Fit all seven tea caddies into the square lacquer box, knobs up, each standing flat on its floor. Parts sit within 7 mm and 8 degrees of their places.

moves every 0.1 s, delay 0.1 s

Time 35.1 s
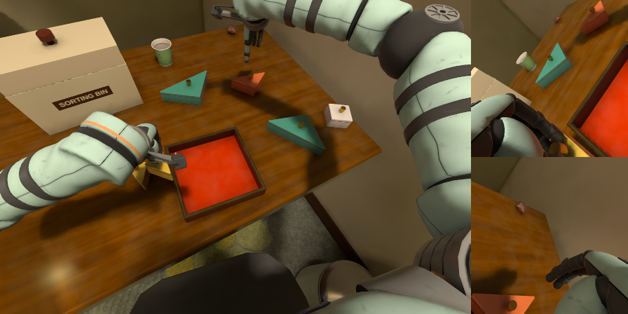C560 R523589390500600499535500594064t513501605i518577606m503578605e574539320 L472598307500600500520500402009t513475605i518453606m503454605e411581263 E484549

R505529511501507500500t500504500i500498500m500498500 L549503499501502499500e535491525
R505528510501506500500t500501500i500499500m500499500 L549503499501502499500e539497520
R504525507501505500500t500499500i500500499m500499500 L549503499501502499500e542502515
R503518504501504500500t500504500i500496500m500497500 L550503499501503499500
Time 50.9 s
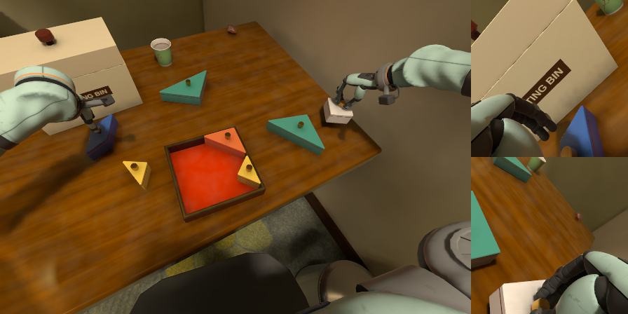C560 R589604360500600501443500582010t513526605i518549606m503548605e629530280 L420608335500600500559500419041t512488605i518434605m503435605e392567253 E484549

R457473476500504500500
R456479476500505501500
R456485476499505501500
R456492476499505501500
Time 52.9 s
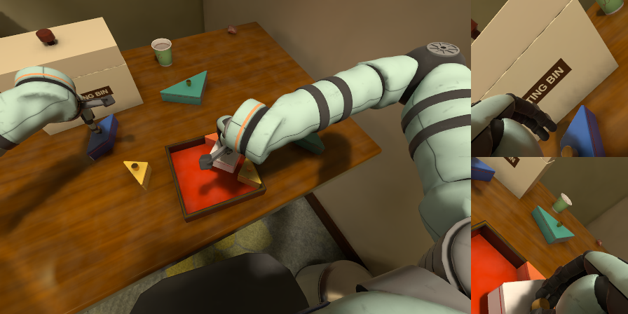C560 R507601316500600501469500595009t513526605i518548605m503548605e585549318 L421609335500600500559500419041t512488605i518434605m503435605e393567253 E484549

hold
hold
hold
hold
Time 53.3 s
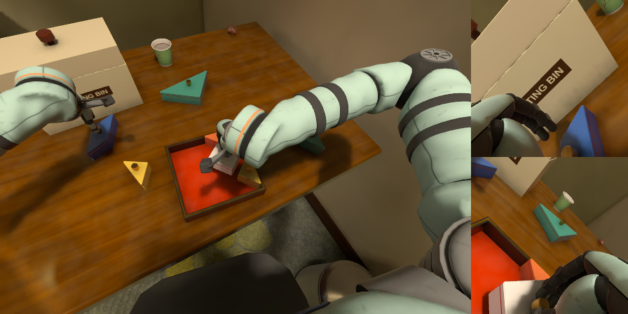C560 R507603316500600501469499595009t514526605i518548605m503547605e585551317 L421609335500600500559500419041t512488605i518434605m503435605e393567253 E484549

hold
R501498499
R501498499500501500500
hold
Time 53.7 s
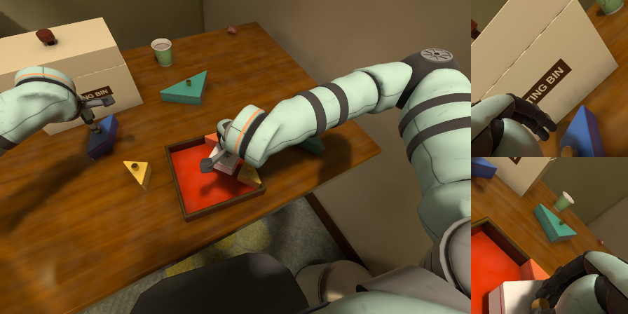C560 R507603316500600501469499595009t514526605i518548605m503547605e585551317 L421609335500600500559500419041t512488605i518434605m503435605e393567253 E484549

hold
R501498498501499500500 L501505499t500496500i500503500m501503500
R502499498502498500500 L501512499t500494500i500505500m501505500
R501500498 L500512499i500505500m500505500
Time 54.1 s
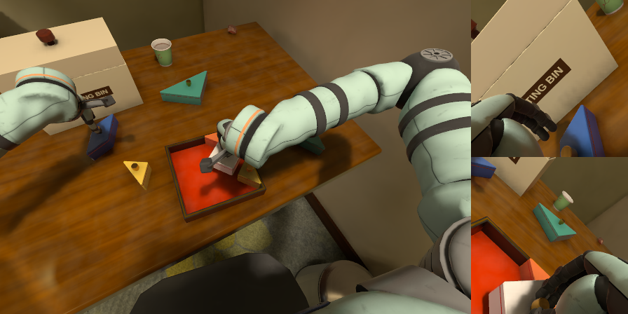C560 R507603316500600501469499595009t514526605i518548605m503547605e585551317 L421610335500600500559500419040t512487605i518434605m503435605e393568253 E484549

R501502498 L500509499t500495500i500505500m500505500
R501505499 L500504499t500495500i500505500m500505500
R501508499 Lt500495500i500505500m500505500
R506512501 Lt500495500i500505500m500506500
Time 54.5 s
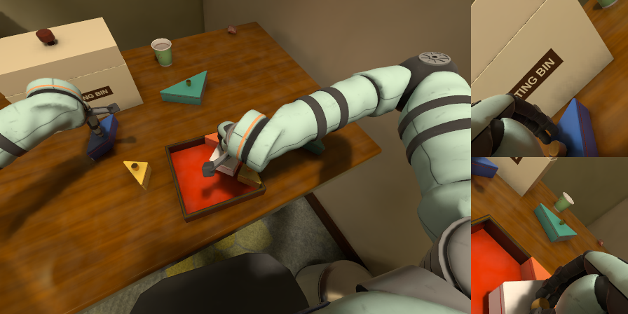C560 R508605316500600502468498595009t514526605i518548605m503547605e586552317 L421614335500600500559500419027t512481605i518441605m504441605e394570253 E484549

R510514503 Lt500495500i500506500m500506500
R508511502 Lt500495500i500506500m500506500
R503507499 Lt500495500i500506500m500506500
Lt500494500i500506500m500506500
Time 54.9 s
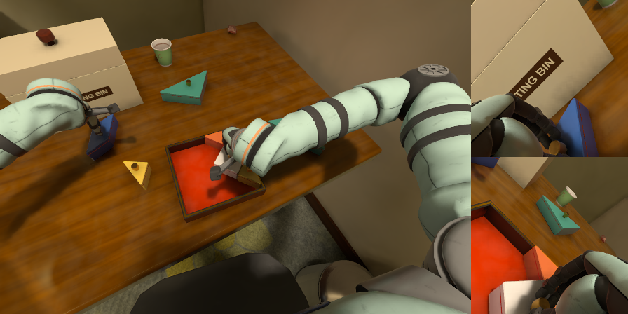C560 R510611317500600502468498595009t514526605i518548605m503547605e589556315 L420614335500600500559500419015t513475605i518447606m504448606e393570253 E484549

R500500499 Lt500496500i500506500m500506500
Lt500496499i500502499m500501499
L501499499t501492497i499504498m500502498
Lt501490497
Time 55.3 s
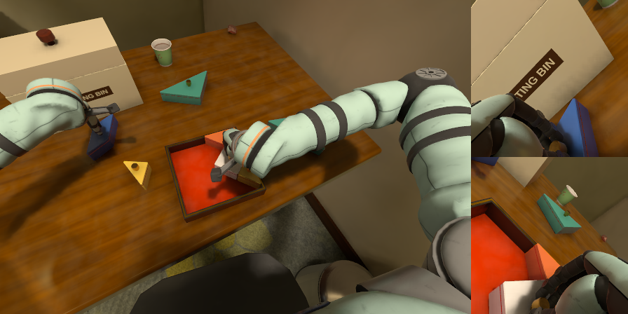C560 R511612317500600502468498595009t514526605i518548605m503547605e589557315 L421614335500600500559500419010t513474606i518451606m503452606e394570253 E484549

Lt501489497i499506498m500504498
Rt500506499i499496499 L501498499t501490498
Rt500502500i500499500m500499500 L506497498500503500500
R500497499t500499500i500501500m500501500 L512496497500507500500
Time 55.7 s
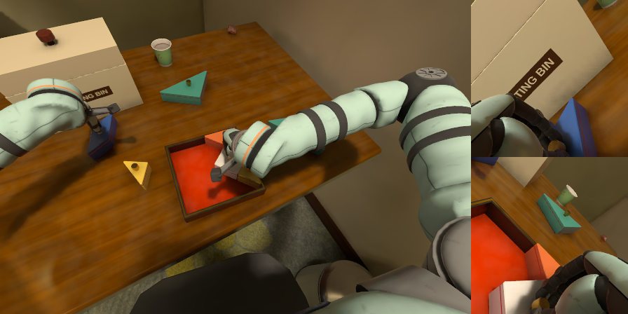C560 R511612317500600502468498595009t514526605i518548606m503547605e589557315 L421614335500600500559500419009t513472605i518450606m503451605e394570253 E484549

R500496499t500499500i500501500m500502500 L519493496500511500500
R501496499t500498500i500502500m500502500 L525490495500514500500
R501494498t500498500i500503500m500503500 L529488494500517500500
R502492499t500495500i500507500m500507500 L532487493500519499500
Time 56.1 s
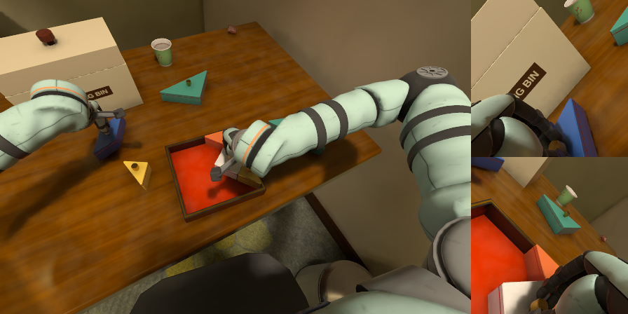C560 R511611317500600502468498595012t513525605i518550606m503549605e589557315 L428612334500600500546500411009t513472605i518450606m503451605e394570253 E484549

R507491503500498500500t500490500i500512500m500513500 L532486493500519499500
R515491508500495500500t500489500i500513500m500515500 L532485493500518500500t500491497i500507498
R526494514499493500500t500492500m500511500 L532485493500518500500
R535498519499491500500e544481478 L532485494500519500500
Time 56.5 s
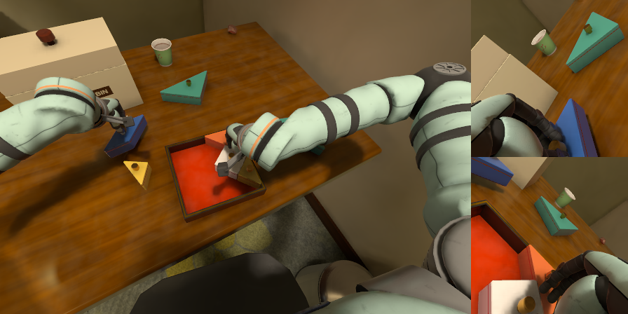C560 R514608319500600502465498594031t513517605i518561606m503560606e594553314 L442607332500600500519500402009t513472605i518450606m503451605e395569255 E484549

R540499522500489500500e545477472 L532486494500519499500
R543499523500488500500i499501500 L532487494500519499500
R543498524500488500500 L532488493500519500500
R543498524500488500500 L531490493500519500500
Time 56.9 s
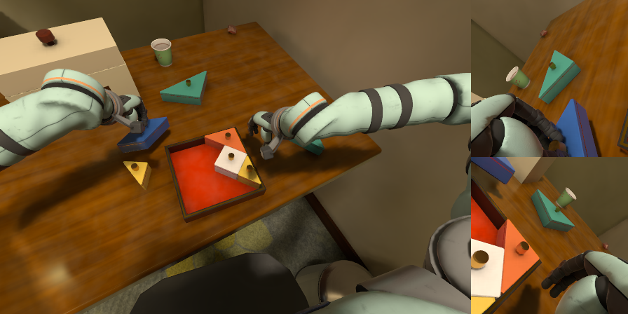C560 R530608328500600501450499587040t513513605i518565606m503566605e614544302 L456602329500600500490500400009t513473605i518451606m503452605e397568258 E484549

R543498524499488500500 L531492494500519499500
R542499524499488500500 L531495494500518499500
R537499522500489500500 L531496493500518500500
R532498518501491500500 L530498493500518500500
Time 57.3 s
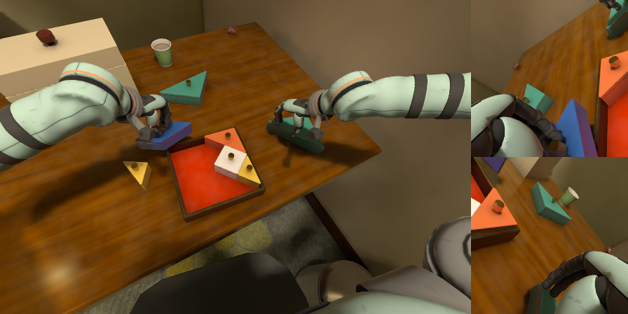C560 R549608340500600500436500577041t513512605i517566606m503566605e624535290 L470599327500600500463500407009t513473605i518451606m503452605e401568263 E484549

R523497513501493500500 L528502494500517499500
R515497508501495499500 L524506494500515499500
R507498503 L517507495500510500500
L510507497500506500500
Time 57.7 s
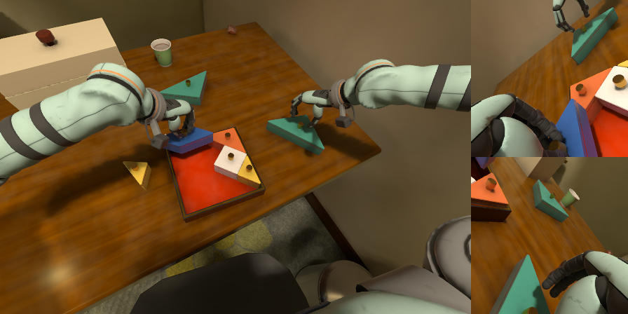C560 R560608346500600500428500569041t513512605i517566606m503566605e626532286 L483601325500600500440500420009t513473605i518451606m503452605e407569267 E484549

R499498499500500500500 L504504498
L501500498500501499500
hold
hold
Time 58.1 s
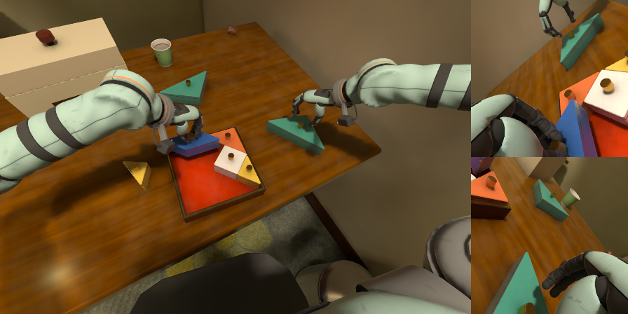C560 R561608347500600500428500569041t513512605i517566606m503566605e626531286 L486603324501600500436500424009t513473605i518451606m503452605e409571268 E484549

hold
hold
R498499498 L499498499
R498499497 L498498499t499491497m501503499
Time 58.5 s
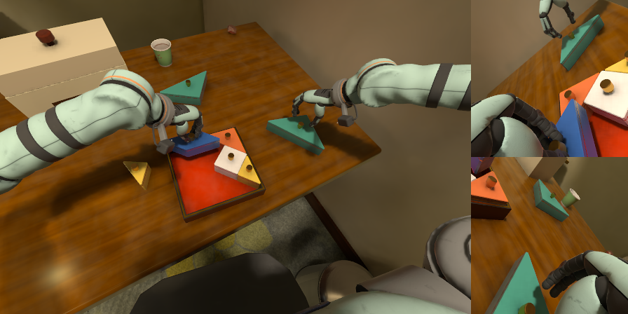C560 R561608347500600500428500569041t513512605i517566606m503566605e626532286 L486603324501600500436500424009t513473605i518451606m503452605e409571268 E484549

hold
hold
hold
R500506500t499506500i500494500m500495500 L503499498501499500500
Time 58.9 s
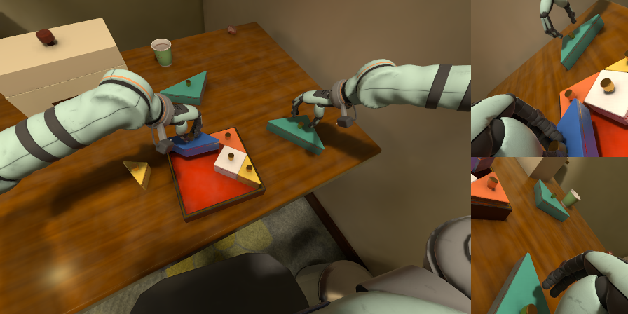C560 R560608346500600500428500569041t513512605i517566606m503566605e626532286 L485603324501600500436500424009t512473605i518451606m504451606e408571268 E484549

R500513500 L506499498501498500500
R500513499t500506500i500493500m500495500 L505500499
R500509499t500506500i500493500m500494500 L502501499
Rt500506500i500493500m500494500 L500505498
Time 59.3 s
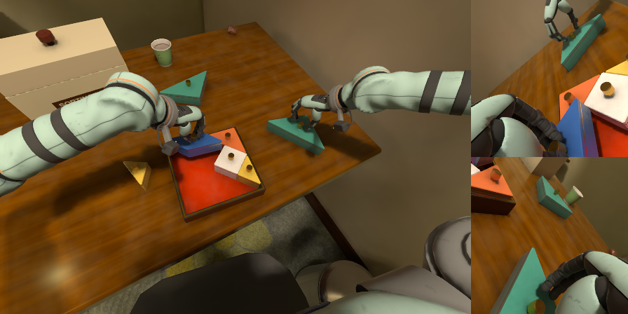C560 R561613347500600500427500569031t513517605i517560606m503561605e626534287 L487604324501600500437501422009t512473605i518451606m504451606e410572268 E484549

Rt500506500i500493500m500494500 L499508499
Rt500506499i500493499m500494499 L499512502501500499500t502490498
Rt500506499i500493499m500494499 L499514505
R499499499t500506500i500493500m500495500 L499511503
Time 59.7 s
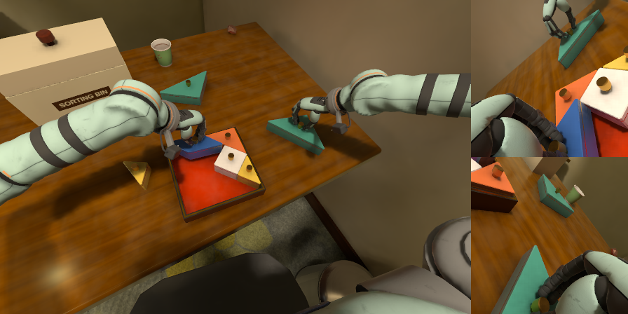C560 R561614347500600501427500569015t513524605i517551606m503554605e626535288 L487609325501600501437502422009t512473605i518451606m504451606e411576267 E484549

Rt500499500i500499500m500496500 L499506500
Rt500499500m500496501 L499502499
Ri500501499m500495500
Rm500495500
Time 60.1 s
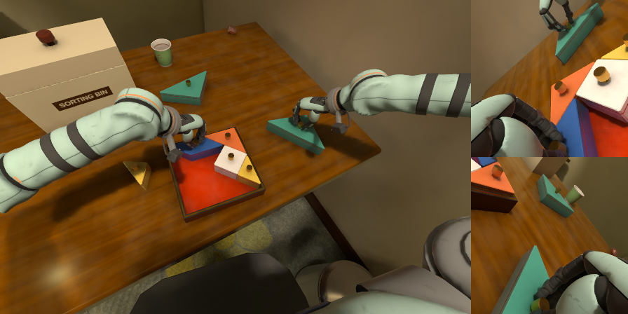C560 R561614347500600501427500569012t513524605i518550606m503549605e626535288 L487612326502600501437502422009t512473605i518451606m504451606e411577266 E484549

Rm500494500
Rt500506499i500497499m500499499
Rt500507498i500496499
Rt500508498i500496499 L500499499t501493498i499505499m500503499
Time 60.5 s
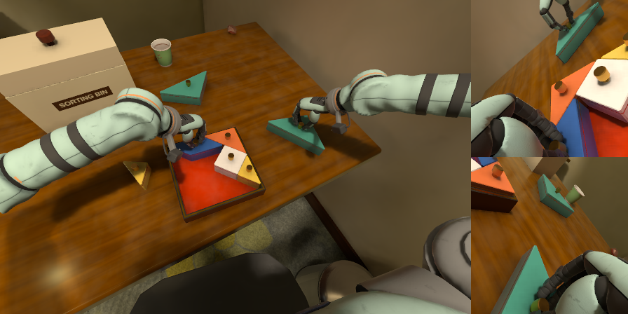C560 R561614347500600500427500569011t513524605i518550605m503545606e625535288 L487612326501600501437502422009t512473605i518451606m504451606e411577266 E484549

R499495499m501499499 L500498499t500498500i500502500m500501500
R498491498t500505499m501498499 Lt500501500i500499500m500499500
R493485493500497500500t500506499i500495499 L499497498t500501500m500499500
R486479487500494500500m500497499 L499495498500500501500t500502500i500498500m500498500
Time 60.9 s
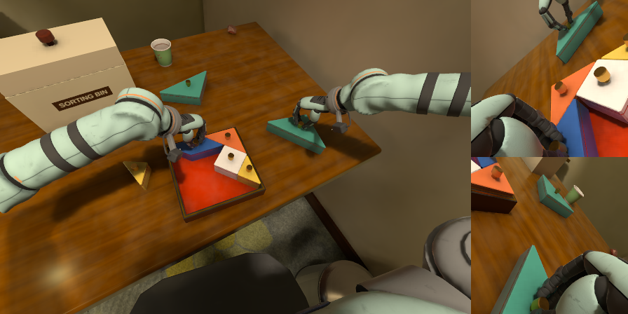C560 R560613346500600500428500569010t512526604i518549605m504547605e626534287 L487612326501600501437502422011t512474606i518450606m504451606e411577266 E484549

R478474480500490500500t501507499 L499490498t500502500i500497500m500497500
R471473474500487500500t501508498i499495498 L498486498500499500500t500505499i500494499m500494499
R466473470500485500500 L491484495500497500500t500509499i500490499m500490499
R463473468499484500500 L483485490500494500500t500512499i500487499m500487499
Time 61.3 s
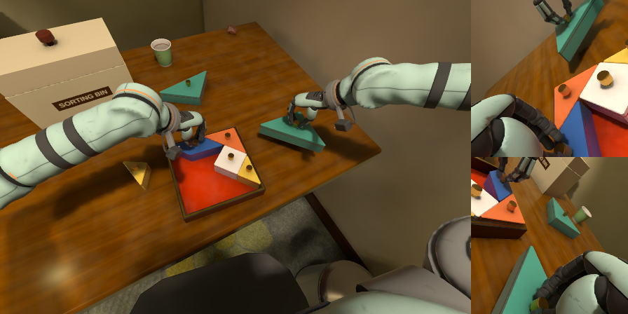C560 R552604339500600501419500558009t513526605i518549606m503546605e626531286 L487609326501600501437501422016t512476605i518447606m504447606e410575267 E484549

R462475467499483500500 L471490484500490500500t500509500
R462479467500483500500e488498515 L461496479499486500500
R462484467500483500500 L455500476499484501500
R463488467499483500500 L452502475500483501500
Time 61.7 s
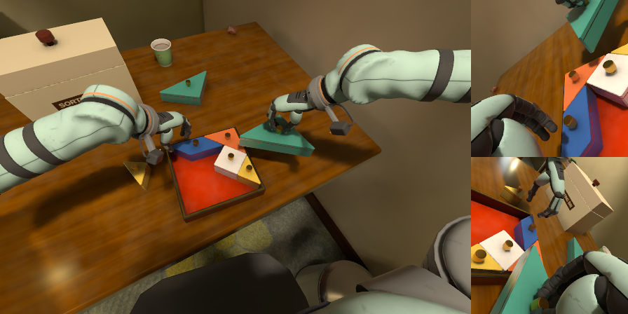C560 R536594325500600500407500536009t513526605i518549605m503546606e623529290 L475605320501600501449501414039t512487605i518435605m504435605e401572260 E484549

R463493467499484501500 L456504477500484500500
R463496467500484501500 L462505480499486500500
R464498467500483500500 L472505485499490501500
R465499468500484500500 L482504490500494501500
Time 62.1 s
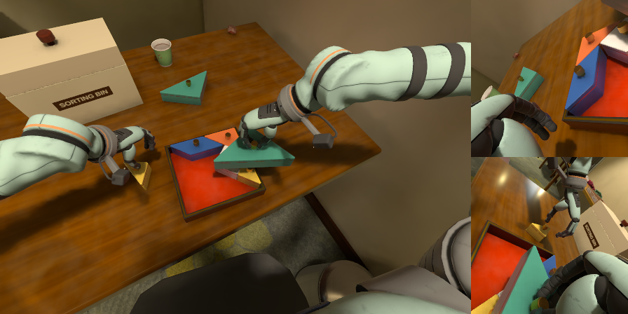C560 R520592311500600500401500512009t513526605i518549605m503546606e614532301 L457607310500600500471500404041t512487605i518434605m504434605e389570245 E484549

R468504471500486501500 L491501495500497500500
R472510475500487501500e469513521
R480516481500490501500
R487520487500494500500
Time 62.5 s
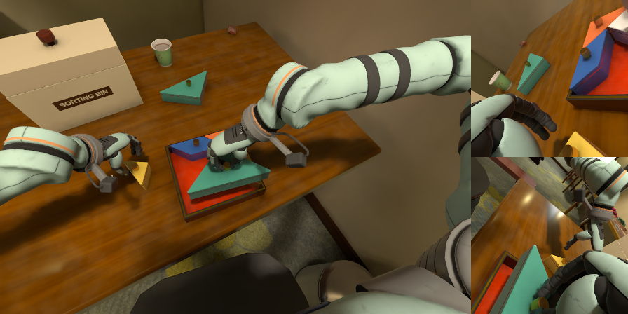C560 R506595299500600500401500489009t513526605i518549605m503546606e600538311 L452608308500600500477500403041t512487605i518434605m504434605e386569241 E484549

R494518493
R499512497
R501505498500500501500
hold
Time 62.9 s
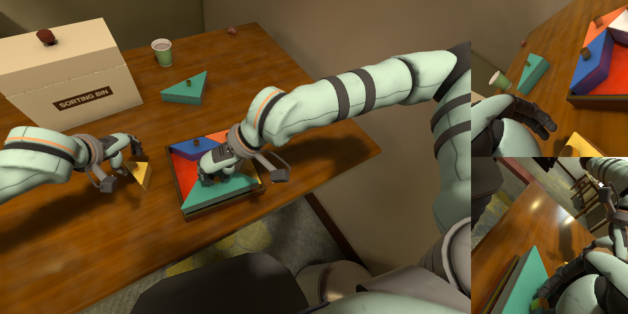C560 R503603295500600500401500484009t513526605i518549605m503546606e595544314 L452608308500600500477500403041t512487605i518434605m504434605e386569241 E484549

hold
hold
hold
R501498499
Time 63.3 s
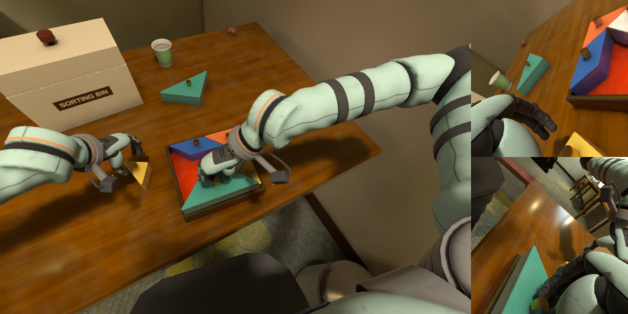C560 R503603295500600500401500484009t513526605i518549605m503546606e596545314 L452608308500600500477500403041t512487605i518434605m504434605e386569241 E484549

R501498500 L502499499
hold
hold
L500498499
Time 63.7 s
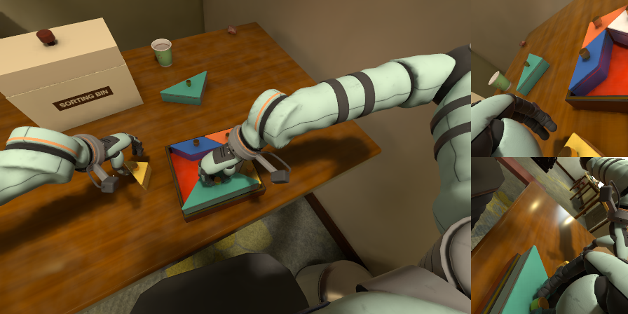C560 R503603296500600500401500484009t513526605i518549605m503546606e596545314 L452609308500600500477500403041t512487605i518434605m504434605e386570241 E484549

hold
R501498499 L500499499t501494499i499502500m500502500
R504498503500500501500 L500506499t501492499i499505500m500505500
R506498506500500502500 L499512500
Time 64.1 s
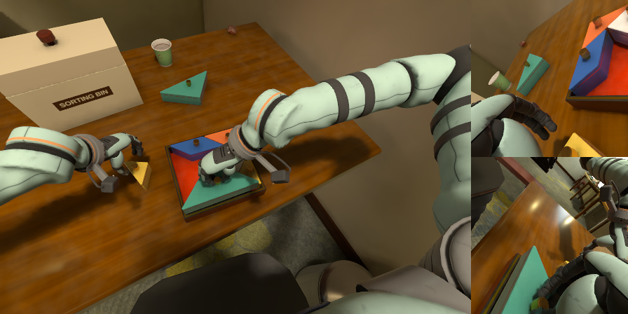C560 R503603296500600500401500484009t513526605i518549605m503546606e596545314 L452609308500600500477500403040t512487605i518435605m504435605e386570241 E484549

R504499505 L500512499t500496500i500504500m500505500
R502501502 L500509499t500497500i500504500m500505500
R501505500 L500504499i500504500
R501508499 Lt500497500i500504500m500505500
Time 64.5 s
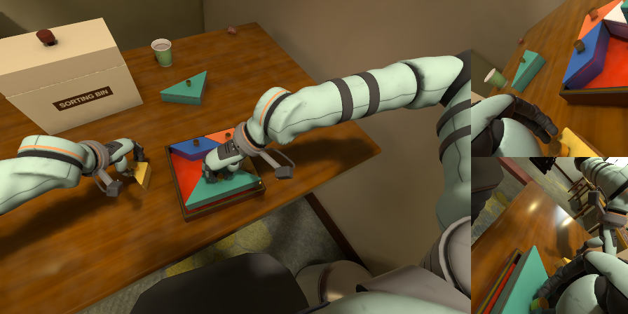C560 R504604298498600500401498484009t513526605i518549605m503546606e599545312 L452614308500600500477500403027t513480604i517440605m504441605e387573240 E484549

R503511496i500493498 Lt500497500i500504500m500504500
R506514495 Lt500497500i500504500m500504500
R505511496 Lt500497500i500504500m500505500
R502506498 Lt500497500i500504500
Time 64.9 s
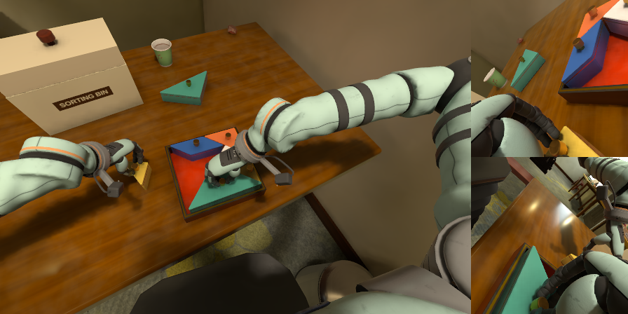C560 R506610297498600500401498484009t513526605i518549606m503546606e600549312 L452614308500600500477500403019t513477604i517445605m504446605e387573240 E484549

R500502499 Lt500497500i500504500m500505500
Lt500496500i500504500m500505500
Li500504500m500505500
Lt499501500i500505500m499500500
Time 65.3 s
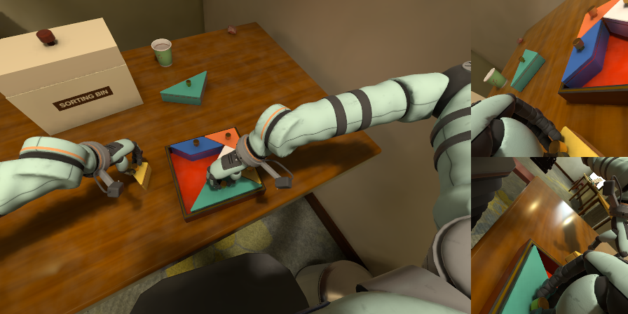C560 R506612297498600500401498484009t513526605i518549606m503546605e600550311 L452614308500600500477500403012t513474604i517449605m504451605e387573240 E484549

Lt500496499i500501499m500501499
Lt500492498i500503499m500501499
R500499498t501506498i499496498m500499499 Lt500493498i500500499
Rt500502500i500499500m500499500 L503496500500503500500i500502499m500502499
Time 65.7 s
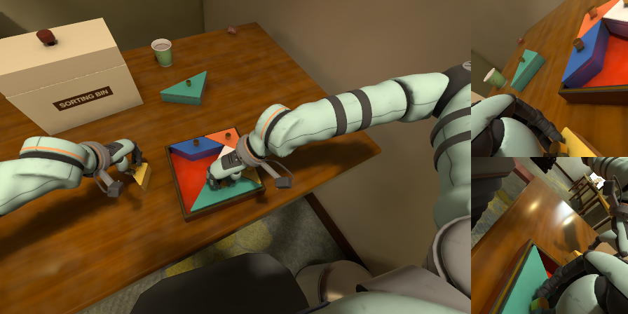C560 R506612297498600500401498484009t513526605i518549606m503546605e600550311 L452614308500600500477500403010t513474605i518450605m503451605e387573240 E484549

R501498499t500499500i500501500m500501500 L506494500500507500500i500503499
R501496499t500499500i500501500m500501500 L508490500500511500500t500496499m500503499
R500495500500501500500t500498500i500502500m500502500 L511485501500515500500
R500489507500504500500t500497500i500502500m500503500 L513482501500517500500t501495499
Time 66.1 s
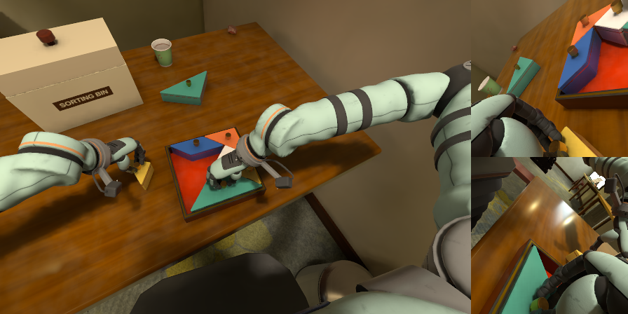C560 R506612297498600500401498484012t513525605i518550606m503547606e600550311 L454612308500600500467500406010t513473604i518450605m503451605e387572241 E484549

R501483518500507500500t500495500i500506500m500507500 L514480501500519500500t501494499i500504499
R501476530500510500500t500491500i500511500m500513500 L514479502500519500500t501493498
R501471541500514500500t500489500i500513500m500515500 L514479502500519500500m500503499
R501474547500517500500t500493500m500512500 L515479501500519500500
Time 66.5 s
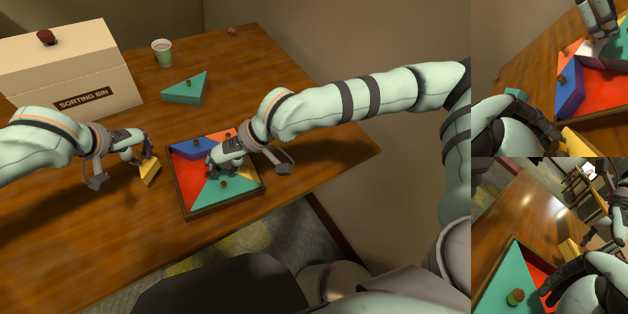C560 R506605305498600500400498494022t512520605i518556606m503554606e601545311 L460605309499600500443500418010t513473604i518450605m503452605e388566246 E484549

R501480550500518499500 L515480501500519500500
R501488552500519499500 L514482502500519500500e508497515
R501495552500519500500 L514485502500519499500
R501499552500519500500 L514489501500519499500
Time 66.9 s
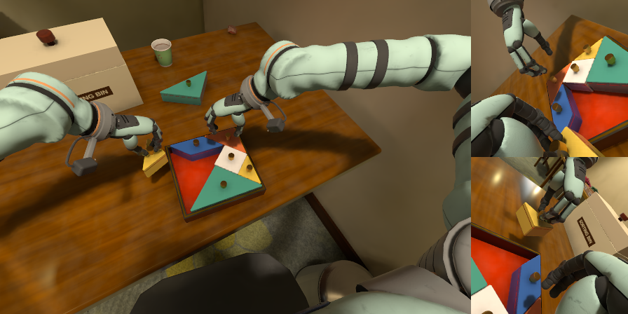C560 R506597327499600499402499521040t512513605i518565606m503565606e601539311 L466597310499600500421499438009t513473604i518450605m503452605e390562253 E484549

R501499552501519499500 L514492501500519500500
R502499551501519499500e484500508 L514495501500519500500
R502499550501518500500e481501509 L514497501500519500500
R501499546501517500500 L514498501500519500500
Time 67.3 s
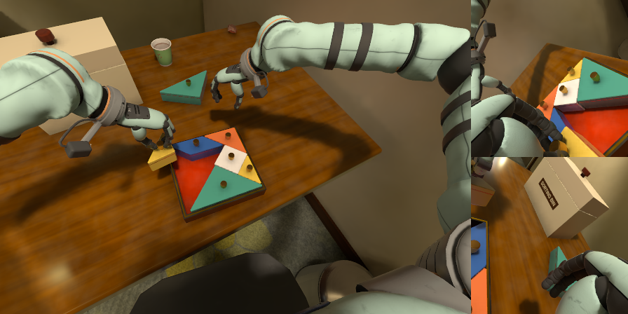C560 R507596350499600499412500548040t512513605i518565606m503566606e595539314 L472593311500600500407500464009t513473604i518450605m503452605e395562259 E484549

R500499539501515499500 L514498502500519500500
R500500528502511499500 L514499501500519500500
R500499518502507500500 L514498501500519500500
R500499508 L514498501500519500500
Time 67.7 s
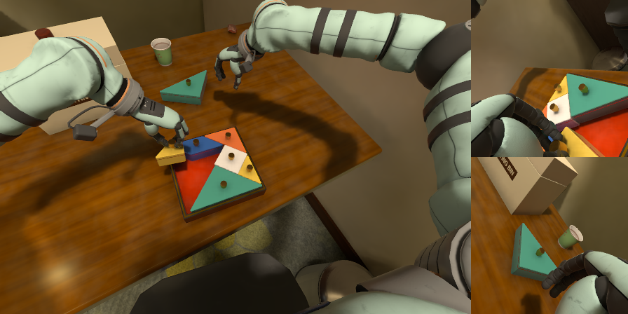C560 R507597368500600499424501565040t512513605i518565606m503566606e588540316 L479593312500600500400500493009t513473604i518450605m503452605e402562265 E484549

R500499501 L514498501501519500500
L514499501501519500500
L514499501500519500500
L514503501500518500500
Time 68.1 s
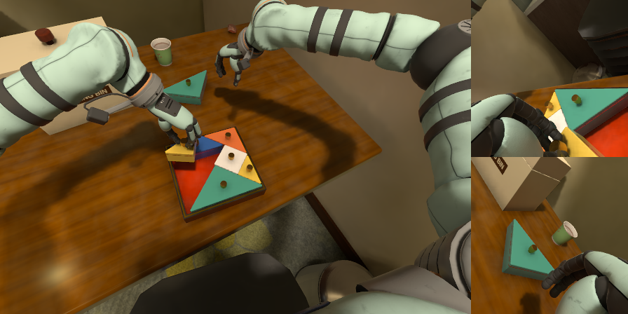C560 R507597370499600500426500567040t512513605i518565606m503566606e587540317 L485593313500600500403500522009t513473604i518450605m503452605e411562272 E484549

R500498499 L513508501500518500500
L512513501500517500500
L510517500501515500500
L507515500501510500500
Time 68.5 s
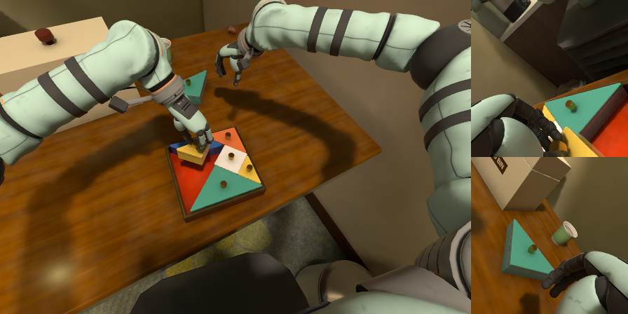C560 R507597370499600500426500567040t512513605i518565606m503566606e587540317 L491598314500600499412500548009t513473604i518450605m503452605e421563278 E484549

L505510499500506500500
L502505499500503500500
hold
hold
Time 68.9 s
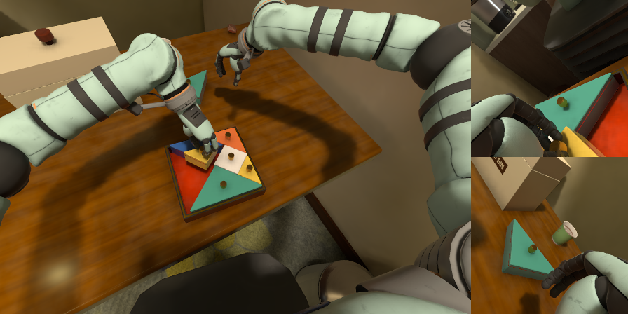C560 R507597370499600500426500567040t512513605i518565606m503566606e587540317 L493603315500600500418500558009t513473604i518450605m503452605e426565279 E484549

hold
hold
hold
R499498498 L499498498
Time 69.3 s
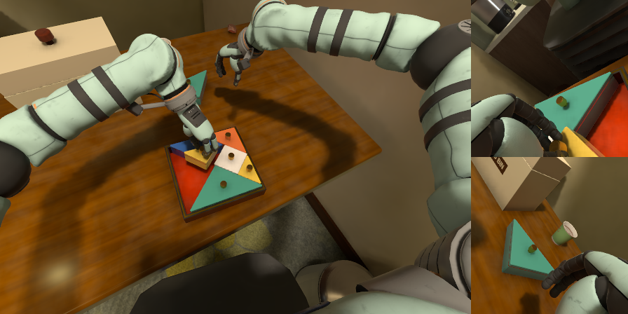C560 R507597370499600500426500567040t512513605i518565606m503566606e587540317 L493603315500600500418500558009t513473604i518450605m503452605e426566279 E484549

hold
R499498498 Li499505498
hold
hold
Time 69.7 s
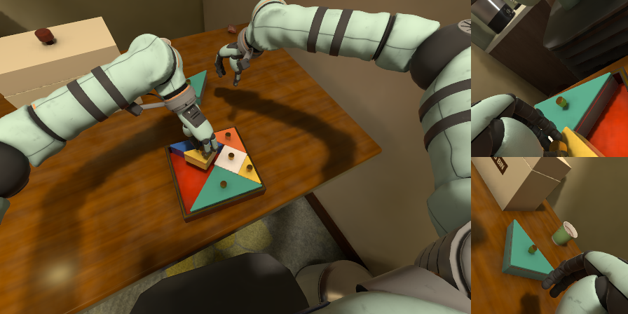C560 R507597370499600500426500567040t512513605i518565606m503566606e587540317 L493603315500600500418500558009t513473604i518450605m503452605e425566279 E484549

L498498499500500498500
L498498499500499496500
L498499499
L499501499500499499500
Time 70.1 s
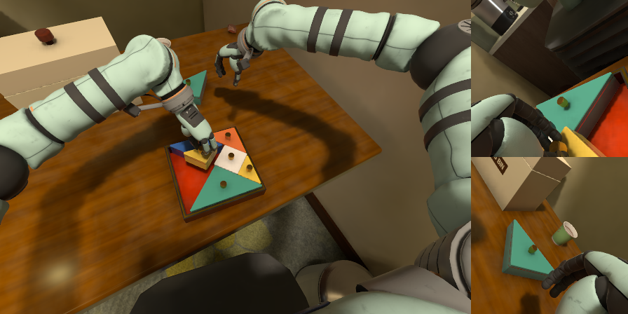C560 R507597370499600500426500567040t512513605i518565606m503566606e587540317 L493603315503600500418503557009t513473604i517451605m503452605e424567278 E484549

L499505499
L500508499
L503509503
L507508506
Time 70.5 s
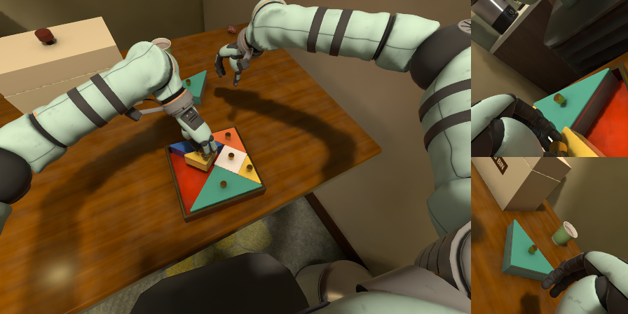C560 R507597370499600500426500567040t512513605i518565606m503566606e587540317 L493606315504600500417503556009t513473604i517451605m503452605e425568277 E484549

L509507507
L508507507
L504506503
L501505500
